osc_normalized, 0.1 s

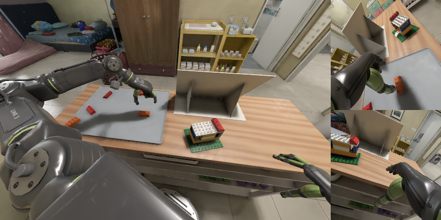R 390 -241 73, 15 39 -91, 91 31 29, 96, tips 15 -12 123, 21 106 124, 4 106 125, -13 107 122, -28 104 102. L 381 355 123, 1 0 -100, -64 76 -1, 51, tips 15 -1 124, 14 -91 125, 6 -43 74, -10 -40 66, -21 -39 60. Base. Head 33 47. Camera 86 44 509, 57 38 -73, 55 -84 0

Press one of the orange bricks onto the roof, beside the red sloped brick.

[0.000, 0.002, 0.001, 0.000, 0.000, 0.000, -1.00, 0.000, 0.000, 0.000, 0.000, 0.000, 0.000, 0.000, 0.000, 0.000, 0.000, 0.000, 0.000, 0.000, 0.000, 0.000, -0.014, 0.047, -0.096, 0.003, 0.004, -0.077, -0.06, 0.000, 0.000, 0.000, 0.000, 0.000, 0.000, 0.000, 0.000, 0.000, 0.000, 0.000, 0.000, 0.000, 0.000, 0.000, 0.000, 0.000, 0.000, 0.000, 0.000]
